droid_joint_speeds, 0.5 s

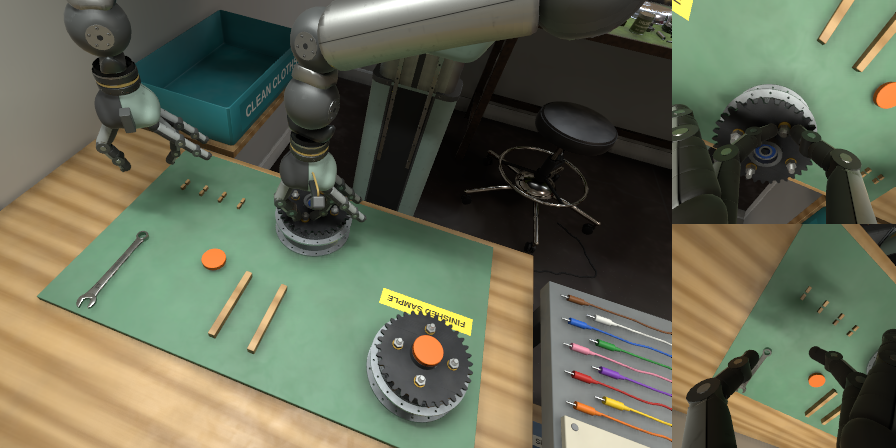R joints 115 64 -127 110 -74 5 3, 466 -391 145, -1 0 -100, -64 77 0, 58, tips 0 -39 145, 23 103 129, 0 37 146, -23 101 131. L joints 101 -7 -114 94 -64 9 -52, 428 -96 100, 0 0 -100, 46 -89 0, 14, tips 0 16 144, 23 -100 132, 0 -15 146, -23 -100 131. Torso joints 763. Base. Camera 869 66 626, -64 -15 -76, -34 94 10

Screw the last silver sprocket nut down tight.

[0.00, 0.00, 0.00, 0.00, 0.00, 0.00, 0.00, 0.54, 0.000, 0.000, 0.000, 0.000, 0.000, 0.000, 0.000, 0.000, 0.000, 0.000, 0.000, 0.000, 0.26, -0.13, -0.29, 0.05, 0.38, 0.19, -2.04, 1.00, 0.000, -0.017, -0.004, 0.000, 0.022, 0.019, 0.000, 0.021, -0.009, 0.000, 0.024, 0.021, 0.000, 0.000, 0.000, 0.000]
